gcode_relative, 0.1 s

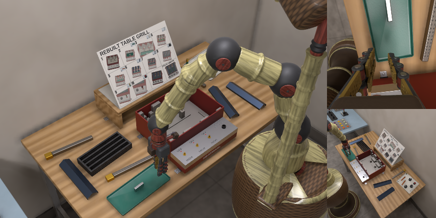R 441 280 108, 0 -1 -100, 98 -22 0, 28. Base. Camera -284 1041 1503, 48 -52 -70, -74 -67 0

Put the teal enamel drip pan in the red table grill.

G91 G1 X7.6 Y20.8 Z-4.9 A-0.1 B0.1 C1.7 S27.5
